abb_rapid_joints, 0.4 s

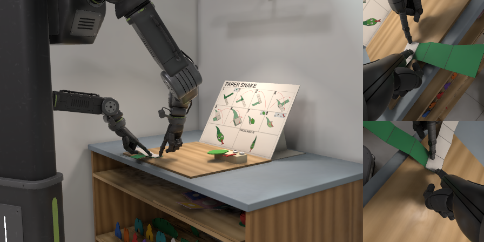R joints 22 26 -43 76 40 -68 -28, 440 -192 29, -25 -36 -90, 51 74 -44, 0, tips 22 70 73, 23 126 73, 5 34 54, -8 31 49, -20 31 46. L joints 13 5 -44 74 17 -55 -8, 414 -10 10, -14 14 -98, -68 71 19, 0, tips 22 -70 73, 22 -124 77, 4 -34 53, -8 -32 49, -20 -31 45. Torso joints 913. Base. Camera -969 -843 381, 90 40 -15, 40 -92 -1
T_ROB_R: MoveAbsJ [21.6,26.5,-42.8,75.6,39.8,-67.8,-27.8], vmax, fine, tool0;
T_ROB_R: g_MoveTo 0.0;
T_ROB_R: Set_thumb [22.1,70.0,73.4];
T_ROB_R: Set_index [22.7,126.1,73.5];
T_ROB_R: Set_middle [4.5,33.8,53.6];
T_ROB_R: Set_ring [-8.3,31.3,49.3];
T_ROB_R: Set_little [-19.8,31.4,45.7];
T_ROB_L: MoveAbsJ [13.3,5.5,-43.6,74.0,17.0,-54.7,-7.8], vmax, fine, tool0;
T_ROB_L: g_MoveTo 0.0;
T_ROB_L: Set_thumb [22.2,-70.2,73.3];
T_ROB_L: Set_index [22.0,-123.7,77.4];
T_ROB_L: Set_middle [4.2,-34.2,53.4];
T_ROB_L: Set_ring [-7.9,-31.7,49.1];
T_ROB_L: Set_little [-19.6,-31.1,45.4];
Set_torso [913.1];
Set_base [0.0,0.0,0.0];

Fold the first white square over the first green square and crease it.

T_ROB_R: MoveAbsJ [21.8,26.0,-43.4,74.1,39.0,-68.2,-27.6], vmax, fine, tool0;
T_ROB_R: g_MoveTo 0.3;
T_ROB_R: Set_thumb [22.0,69.9,73.3];
T_ROB_R: Set_index [22.3,120.3,81.7];
T_ROB_R: Set_middle [4.5,33.8,53.5];
T_ROB_R: Set_ring [-8.1,31.3,49.3];
T_ROB_R: Set_little [-19.8,31.5,45.7];
T_ROB_L: MoveAbsJ [9.9,10.5,-42.5,84.8,17.8,-58.8,-7.0], vmax, fine, tool0;
T_ROB_L: Set_thumb [22.6,-70.2,73.4];
T_ROB_L: Set_index [22.1,-121.4,81.3];
T_ROB_L: Set_middle [4.2,-34.2,53.3];
T_ROB_L: Set_ring [-7.9,-31.7,49.0];
Set_torso [912.3];
Set_base [0.1,0.0,0.0];
